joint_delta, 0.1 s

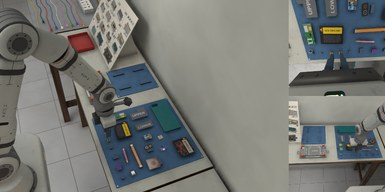R joints -17 18 132 1 30 13, 417 111 48, -1 1 -100, 6 -100 -1, 19. Torso joints 440. Camera 291 -598 965, 26 66 -71, 94 -35 2

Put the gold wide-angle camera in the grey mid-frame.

R517512509492480490500
